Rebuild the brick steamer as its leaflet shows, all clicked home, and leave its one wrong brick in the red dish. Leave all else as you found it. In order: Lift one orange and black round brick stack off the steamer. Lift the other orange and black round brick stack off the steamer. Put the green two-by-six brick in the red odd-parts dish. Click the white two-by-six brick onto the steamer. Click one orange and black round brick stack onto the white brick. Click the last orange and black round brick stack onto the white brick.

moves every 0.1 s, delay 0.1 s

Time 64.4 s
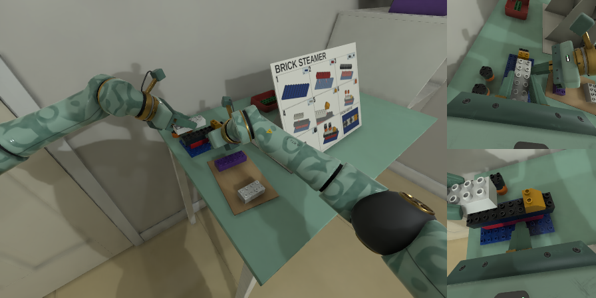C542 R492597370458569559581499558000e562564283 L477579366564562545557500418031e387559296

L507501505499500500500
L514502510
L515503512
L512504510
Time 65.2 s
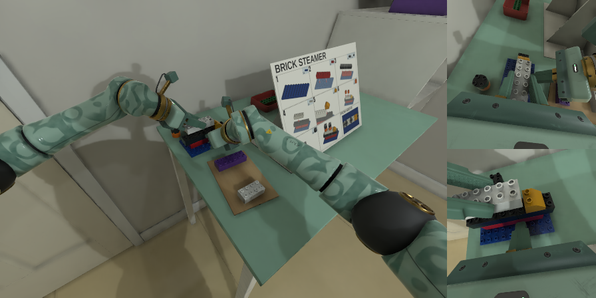C542 R492597370459569559581499558000e562564283 L484583371564563544557500418031e393562301

L501508502
L500505500
L501503499
L502502497
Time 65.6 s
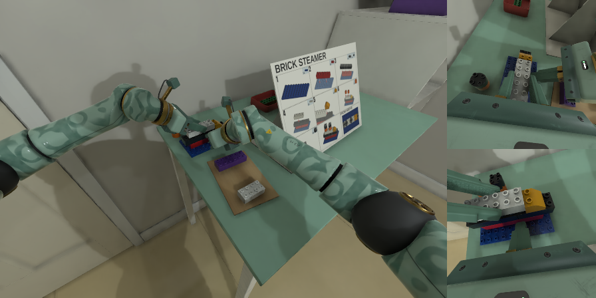C542 R492597370459569559581499558000e562564283 L484587372564562544557500418031e394563301

L503503497
L502502498
L500503500
L499504502
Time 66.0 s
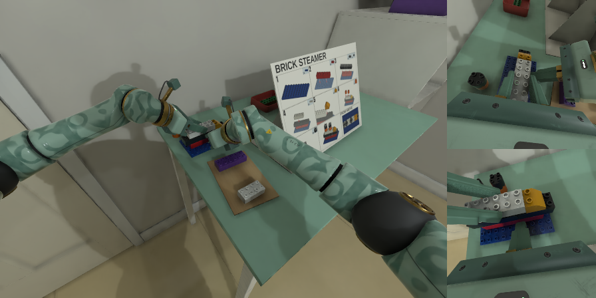C542 R492597370459569559581499558000e562564283 L484587371564562545557500418031e394564301

L498508502498500500500
L499512501498500501500
L499516501498500503500
L499520500
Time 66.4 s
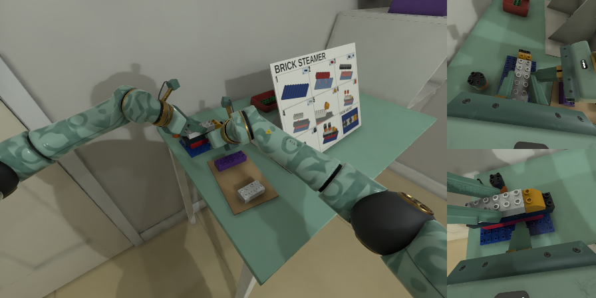C542 R492597371459569560581499558000e562565283 L484587371565562544557499418031e394564301

L499520500
L499518500
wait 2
L499513500498500502500
L499508500498500501500
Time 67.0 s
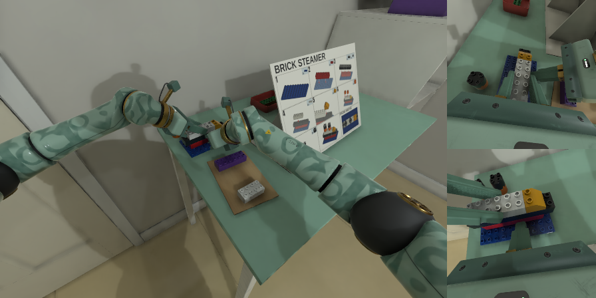C542 R492597371458569560581499558000e561565283 L484588372565562545557500418031e394565301

R502509500 L500505500499500501500
L500502500499500500500
L500501500500500500500
L500501500500500500515
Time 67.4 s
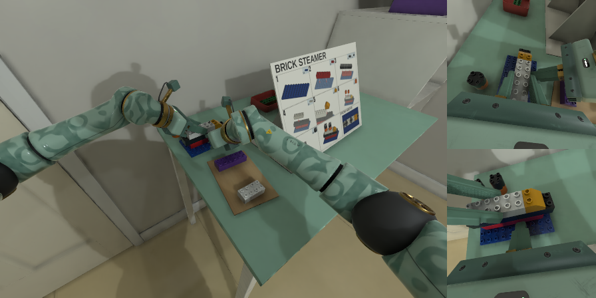C542 R492597370458569560581499558000e562564283 L484588371565562545557500418031e393564300

hold
L500500500
hold
hold
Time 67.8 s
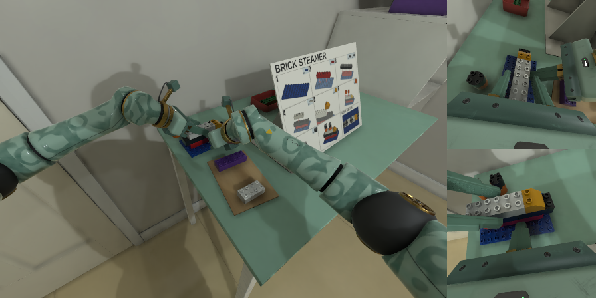C542 R492597370459569560581499558000e562564283 L484588371565562545557500418046e393564300

hold
hold
L500501501
L500502501
L500502501
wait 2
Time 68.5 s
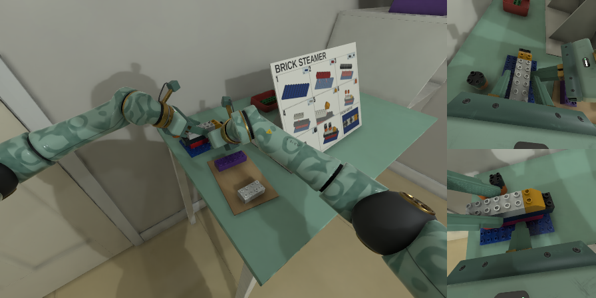C542 R492597370459569560581499558000e562564283 L484588371565562545557500418046e393564300

L499484500
L496469501
L479475503500500499500
L461490506501500498503e477487483
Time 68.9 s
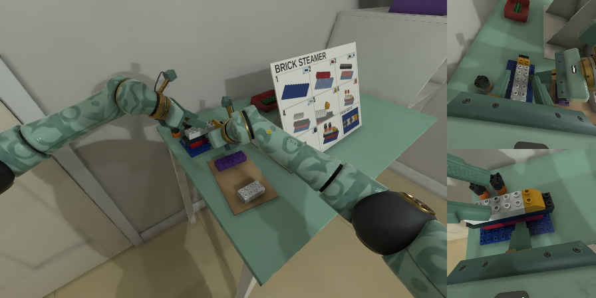C542 R492597370459569560581499558000e562564283 L482580371565561545557500418046e393562301

L451503507501500498500
L451510507501500498500
L457512507
L465510506501500499500
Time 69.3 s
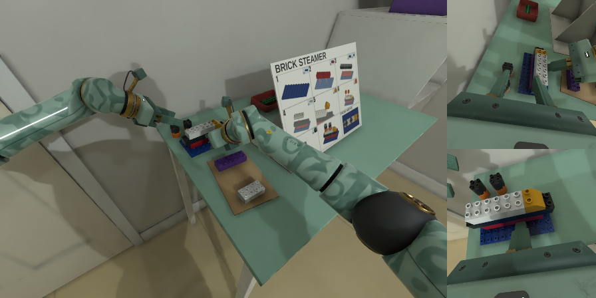C542 R492597370459569560581499558000e562564283 L462581374566559546557500418049e383557292

L475507505
L483505503
L491503502
hold
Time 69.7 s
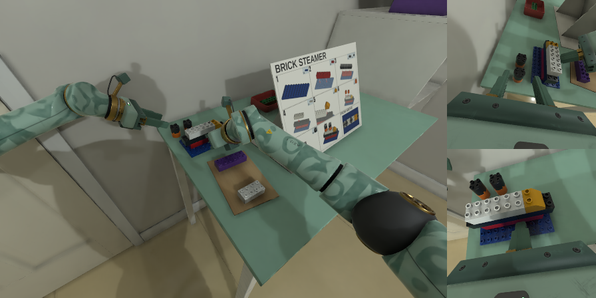C542 R492597370459569559581499558000e562564283 L452584375567558547557500418049e379556287

L499501501
hold
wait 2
L505510503
L509519506
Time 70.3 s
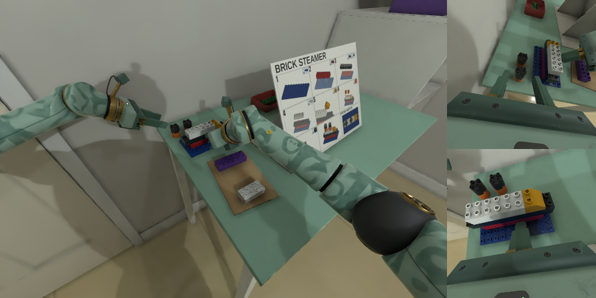C542 R492597370459569560581499558000e562564283 L451584375567558547557500418049e379556287

L511524508
L511523509500500499500
L511519508
L510515507
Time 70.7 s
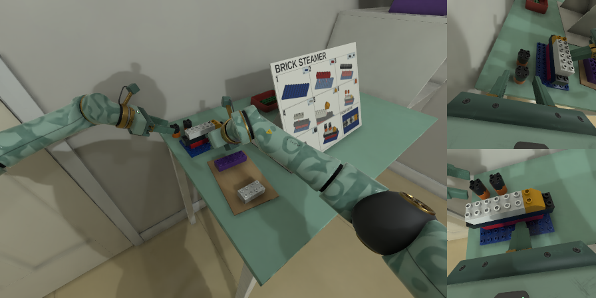C542 R492597370459569560581499558000e562564283 L455592378567558547557500418049e382561290

L509512506
L507509506
L504505504
L501502502
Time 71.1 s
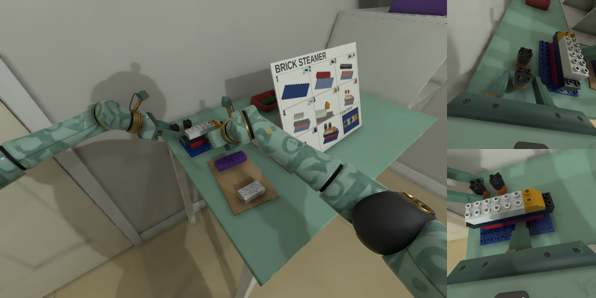C542 R492597370459569560581499558000e562564283 L459599381567557546557499418049e386565293

hold
L501501500499500500460
L501501500499500500460
L500500500500500500469
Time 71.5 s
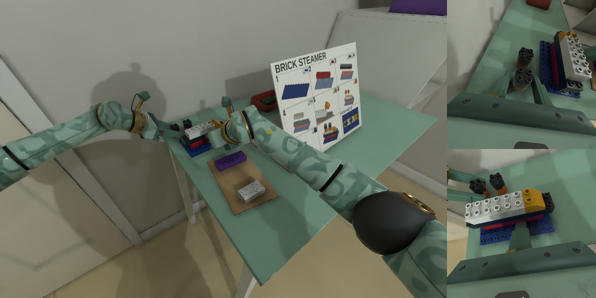C542 R492597370459569560581499558000e562564283 L460599381567558546557499418031e386565293

hold
hold
L500501501
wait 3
L500486500
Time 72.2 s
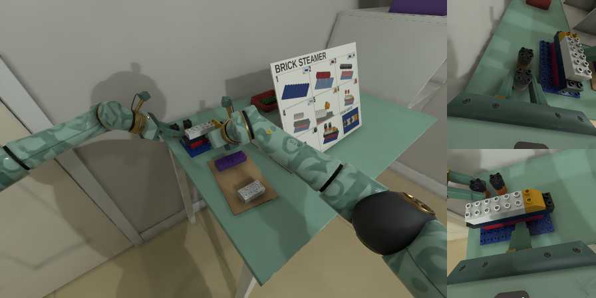C542 R492597370459569560581499558000e562564283 L460599381567558546557499418031e386565293

L500470500
L502460499
L508457498
L520464495
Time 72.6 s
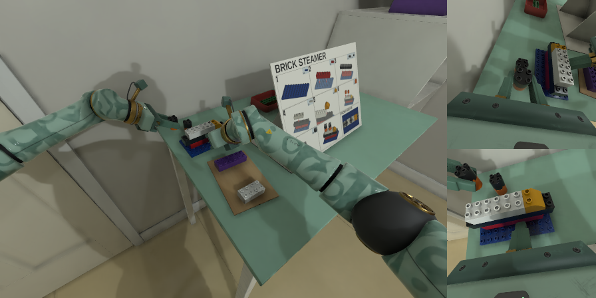C542 R492597370459569560581499558000e562564283 L460588381567558546557499418031e386561294

L534475491
L542488488
L544496488500500500500
L540501489
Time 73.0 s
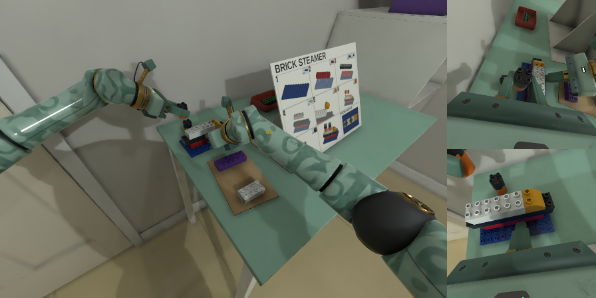C542 R492597370459569560581499558000e562564283 L473576378567558546557499418031e389559299

L532503491
L520508495
L509512498
L503510499
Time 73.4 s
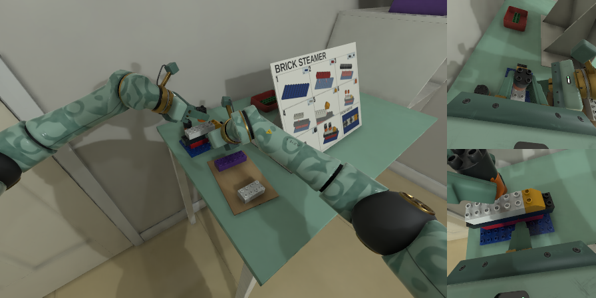C542 R492597370459569560581499558000e562564283 L487578374567558546557499418031e395561303

L500505500
L500502501
hold
hold
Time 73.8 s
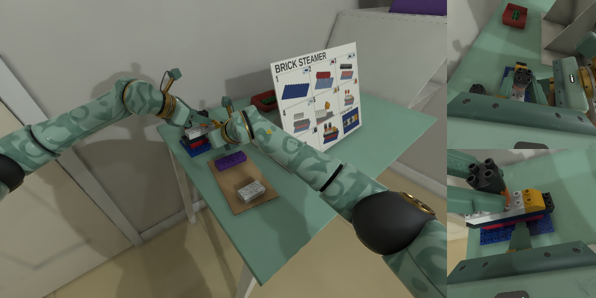C542 R492597370459569560581499558000e562564283 L488580373567558546557499418031e396562303

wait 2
L499502500
L499503500501499499500
L500505501
L500507501
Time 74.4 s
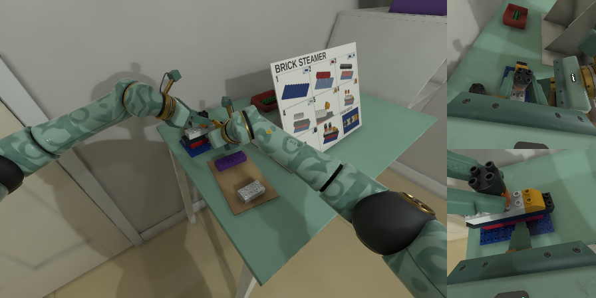C542 R492597370459569560581499558000e562564283 L487581373567557547558499419031e395563302

L500509500
L500511500499500502500
L500515500
L499516500497500502500
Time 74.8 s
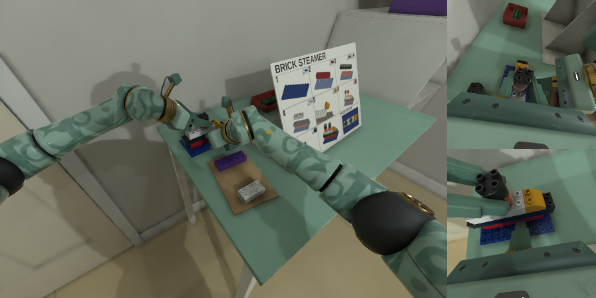C542 R492597370459569560581499558000e562565283 L488583374567557548558500418031e395564302

L499517500
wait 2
L500510501498500501500
L500504501499500500500
L500502500
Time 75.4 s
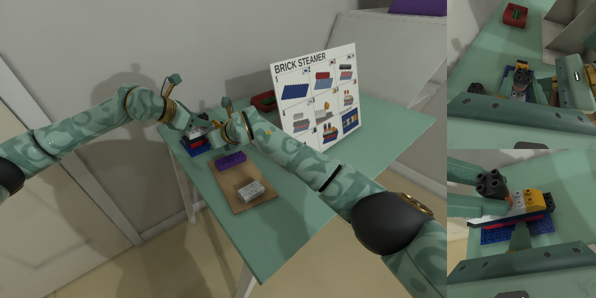C542 R492597371458569560581499558000e562565283 L488583374568556548558500418031e395564303

L500502500500500500519
hold
L500500501
hold
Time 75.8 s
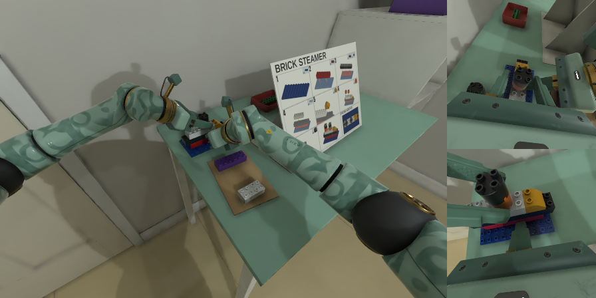C542 R492597370459569560581499558000e562564283 L488583373568556548558500418050e395564302

hold
hold
L491492493
L480483487
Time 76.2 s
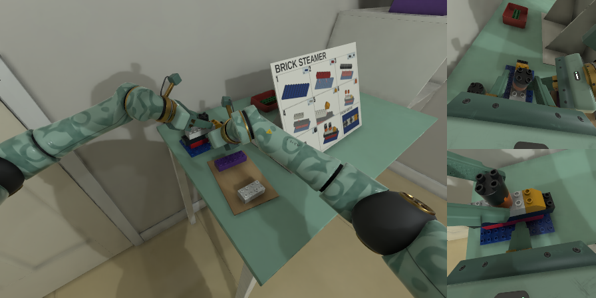C542 R492597370459569560581499558000e562564283 L487583373568556547558500418050e395564302

L470483490
L465489499499500500500
L466502513
L470514525499500501500e497497498
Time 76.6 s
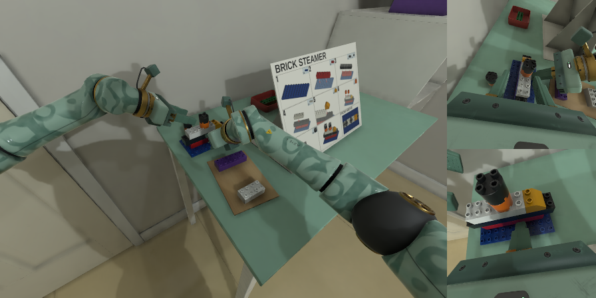C542 R492597370459569560581499558000e562564283 L474576371567556548558500418050e386559295

L476518527
L480514523
L485511516
L490508511
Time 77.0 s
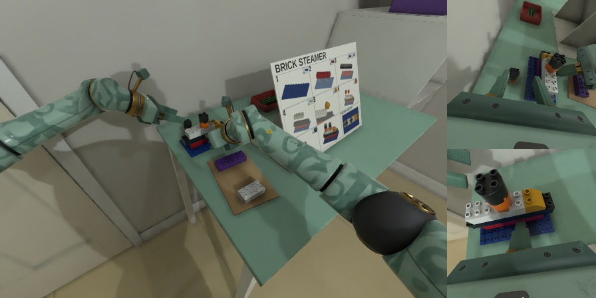C542 R492597370459569560581499558000e562564283 L464582380567557547558499418050e386559295

L495504506
L498502502
L499501501499500500500
hold
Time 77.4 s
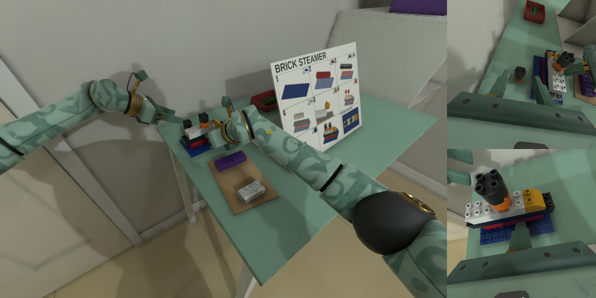C542 R492597370459569560581499558000e562564283 L462584383567557547558499418050e387560295

hold
hold
L505509503
L509519507
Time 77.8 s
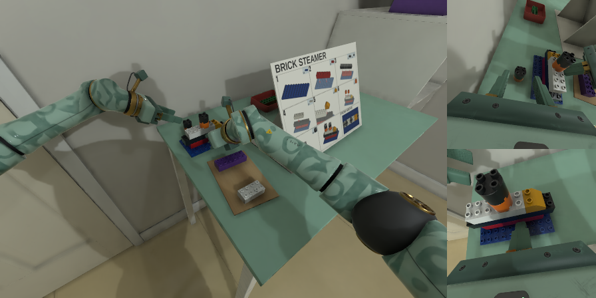C542 R492597370459569560581499558000e562564283 L462585383567558547558499418050e387560296

L511524509
L510523509
L510519508
L510515507501501500500
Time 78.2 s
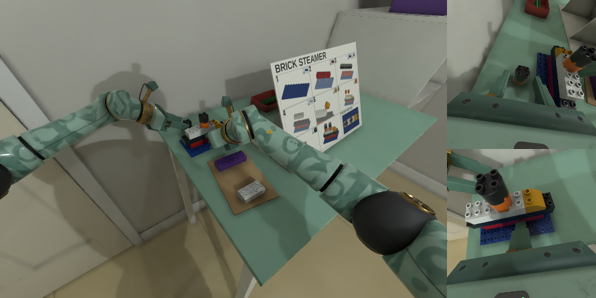C542 R492597370459569560581499558000e562564283 L466594386567558546557498418050e391564298

L509512506
L507509505
L504505503
L502502502
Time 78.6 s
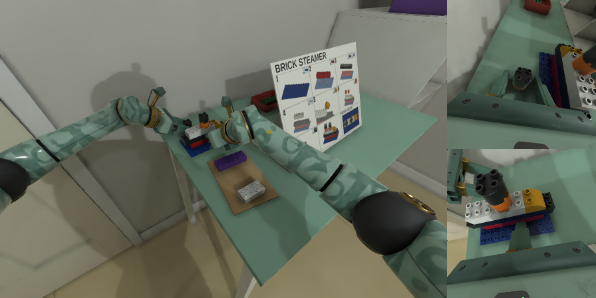C542 R492597370459569560581499558000e562564283 L470599388568557546557499418050e395567301

L501501501
hold
L500501500500499500460
L500500500499500500460
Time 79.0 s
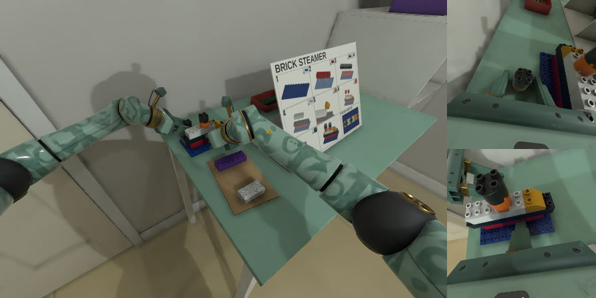C542 R492597370459569560581499558000e562564283 L470599389568557546557499418050e396568301

L500500500499500500462
hold
L500501501
hold
hold
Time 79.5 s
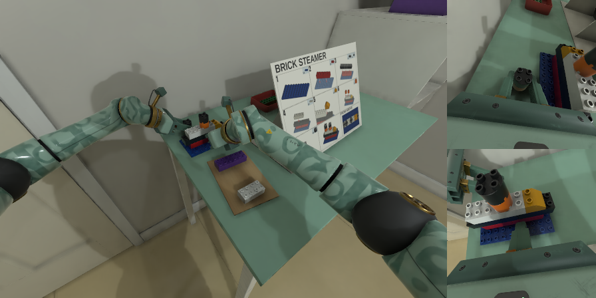C542 R492597370459569560581499558000e562564283 L470599389567558546557499418031e396567301

hold
L500486500
L500471500
L500460499
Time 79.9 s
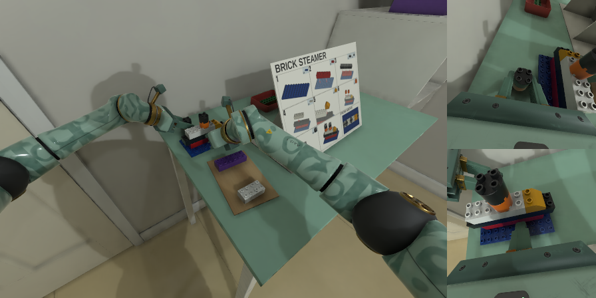C542 R492597370459569560581499558000e562564283 L470595389568557546557499418031e396567301

L499457496
L497462485
L497472473
L503485464
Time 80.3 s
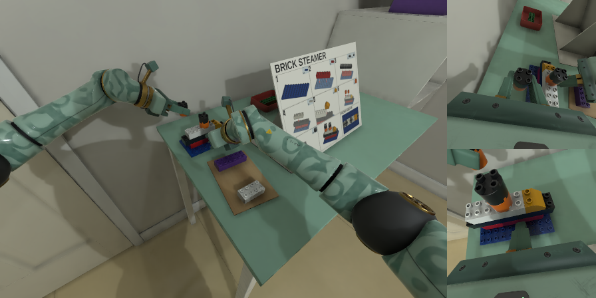C542 R492597370458569560581499558000e562564283 L469578384567558547558499418031e392559301

L512496462500501500500
L519502468
L521504476500500500500
L515509486
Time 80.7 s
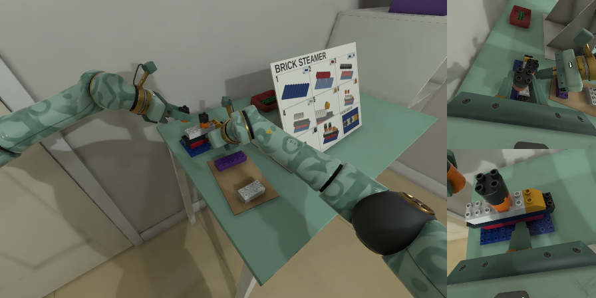C542 R492597370459569560581499558000e562564283 L475576370567558547557500418031e386557295

L507513494
L503510498
L501505500
hold
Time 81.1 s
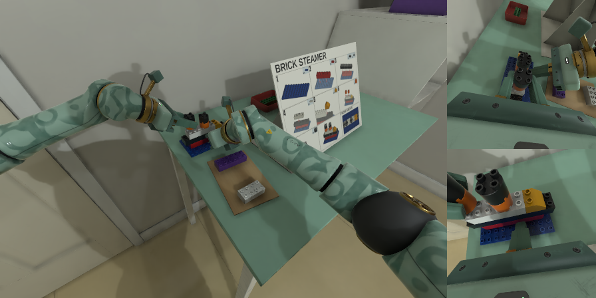C542 R492597370459569560581499558000e562564283 L478579367567557547557500418031e386558295

hold
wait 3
L500503500
L500506500
L500508500
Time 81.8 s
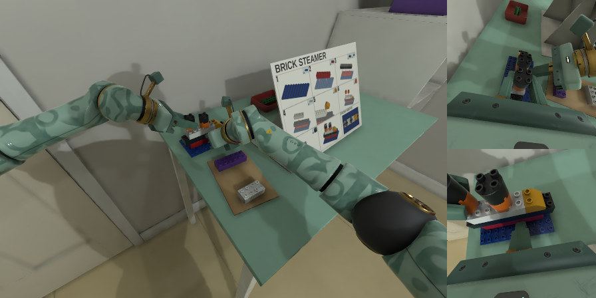C542 R492597370459569560581499558000e562564283 L478580367567557547557500418031e386559295

L500508500
L500509500500500501500
L500510500
L499514501498500502500
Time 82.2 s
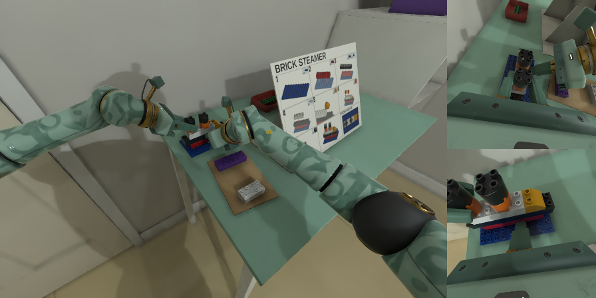C542 R492597370459569560581499558000e562564283 L478583367567557548557501418031e386560295

L499515500497500503500
L499516500
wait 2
L500510501499500501500
L500504501
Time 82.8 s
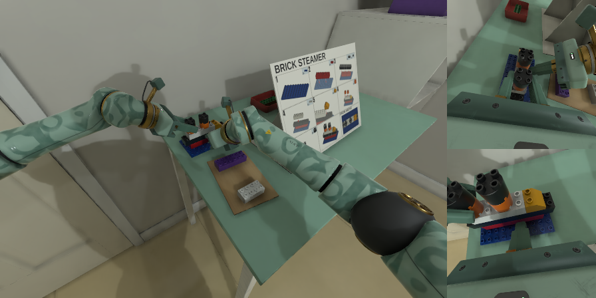C542 R492597370458569560581499558000e562565283 L478583367567557547557500418031e386560295

L500502500500500500500
L500502500500500500519
hold
L500500501
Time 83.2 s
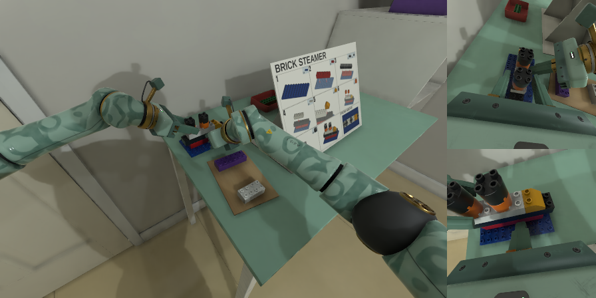C542 R492597370459569560581499558000e562564283 L478583366567557547557500418050e385560294

hold
hold
hold
R501501500 L497490498
R502492499498500499512 L494478496500500500508
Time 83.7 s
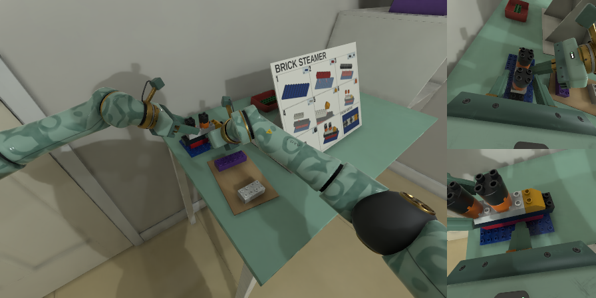C542 R492597370459569560581499558000e562564283 L478583366567557547557500418050e385560294

R504481495 L493470495
R507472489499500500528 L494467494500500500508
R513470481 L495470495
R517470476500500500519 L496476497500500500505
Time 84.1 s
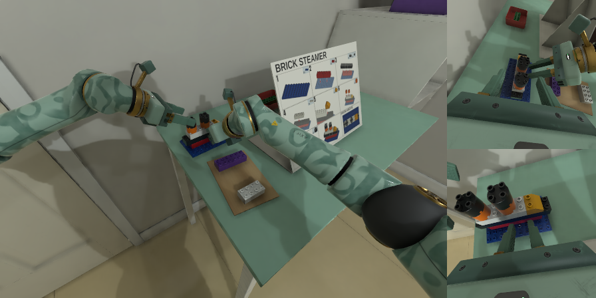C542 R494591368459570558582499558027e566560283 L475573365567557547557500418065e383555293

R516473477 L498482498
R513478480499500500508 L498487498
R509483485 L499493499
R506489490
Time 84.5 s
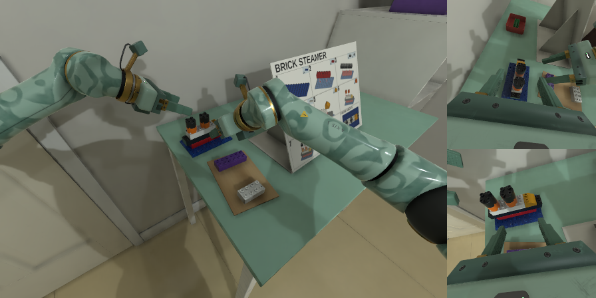C542 R501578358459570559582499557068e578556282 L474563363567557548557501418070e383552293

R504494495 L500500500
hold
L500499499
R499500499
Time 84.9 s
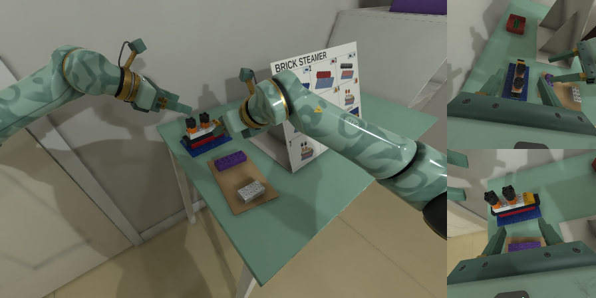C542 R503575356459571558582500558068e581554281 L474562363567557547557500418070e383552293

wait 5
L500499498
hold
hold
hold
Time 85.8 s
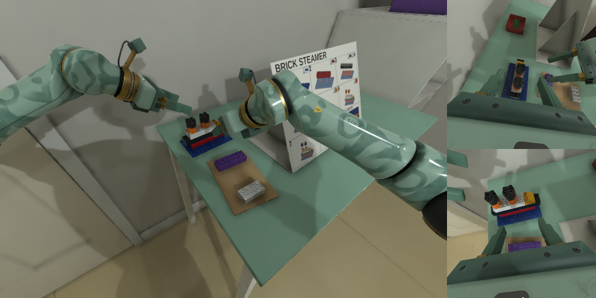C542 R503575355459571558582500558068e581554281 L474562363567557547558500418070e383552293

hold
hold
hold
hold
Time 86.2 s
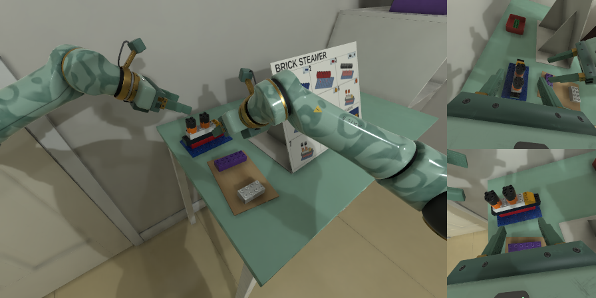C542 R503575355459571558582500558068e581554281 L474562363567557547557500418070e383552293

hold
hold
hold
hold
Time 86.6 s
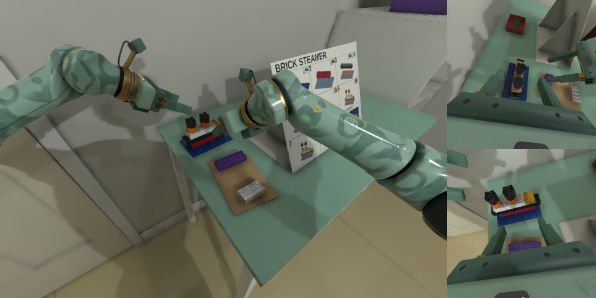C542 R503575355459571558582500558068e581554281 L474562363567557547557500418070e383552293

done
